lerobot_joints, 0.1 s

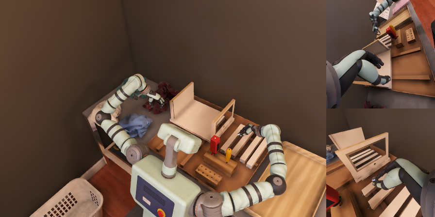R joints 97 61 -62 74 149 -74 38, 630 -106 194, -46 58 -67, 85 50 -15, 4, tips 13 27 105, 13 49 106, 5 38 54. L joints 160 115 -102 108 164 -107 14, 413 340 338, 0 0 -100, -58 82 0, 34, tips 13 -16 104, 17 -62 105, 3 -63 105. Torso joints 110. Base. Camera -336 -485 1373, 50 52 -69, 65 -75 -9
{"right_j1.pos": 97.3, "right_j2.pos": 61.1, "right_j3.pos": -61.9, "right_j4.pos": 74.1, "right_j5.pos": 149.0, "right_j6.pos": -74.2, "right_j7.pos": 38.4, "right_grip.pos": 5, "right_thumb_x.pos": 12.9, "right_thumb_y.pos": 27.3, "right_thumb_z.pos": 104.7, "right_index_x.pos": 13.1, "right_index_y.pos": 49.3, "right_index_z.pos": 106.1, "right_middle_x.pos": 5.3, "right_middle_y.pos": 37.8, "right_middle_z.pos": 54.5, "left_j1.pos": 160.1, "left_j2.pos": 114.5, "left_j3.pos": -102.0, "left_j4.pos": 107.9, "left_j5.pos": 164.5, "left_j6.pos": -107.4, "left_j7.pos": 13.8, "left_grip.pos": 42, "left_thumb_x.pos": 12.8, "left_thumb_y.pos": -15.9, "left_thumb_z.pos": 104.2, "left_index_x.pos": 17.4, "left_index_y.pos": -62.1, "left_index_z.pos": 105.0, "left_middle_x.pos": 3.2, "left_middle_y.pos": -62.6, "left_middle_z.pos": 105.3, "t1.pos": 110.1, "forward.pos": 0.0, "left.pos": 0.0, "turn_left.pos": 0.0}

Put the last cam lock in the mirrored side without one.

{"right_j1.pos": 97.1, "right_j2.pos": 57.0, "right_j3.pos": -62.2, "right_j4.pos": 69.9, "right_j5.pos": 147.2, "right_j6.pos": -72.3, "right_j7.pos": 51.4, "right_grip.pos": 0, "right_thumb_x.pos": 13.7, "right_thumb_y.pos": 35.4, "right_thumb_z.pos": 102.6, "right_index_x.pos": 14.2, "right_index_y.pos": 41.3, "right_index_z.pos": 103.7, "right_middle_x.pos": 5.3, "right_middle_y.pos": 37.7, "right_middle_z.pos": 54.3, "left_j1.pos": 160.1, "left_j2.pos": 114.6, "left_j3.pos": -102.0, "left_j4.pos": 107.9, "left_j5.pos": 164.5, "left_j6.pos": -107.4, "left_j7.pos": 13.9, "left_grip.pos": 42, "left_thumb_x.pos": 12.0, "left_thumb_y.pos": -15.5, "left_thumb_z.pos": 104.7, "left_index_x.pos": 17.4, "left_index_y.pos": -62.1, "left_index_z.pos": 105.0, "left_middle_x.pos": 3.2, "left_middle_y.pos": -62.5, "left_middle_z.pos": 105.5, "t1.pos": 109.9, "forward.pos": 0.1, "left.pos": -0.2, "turn_left.pos": 0.0}
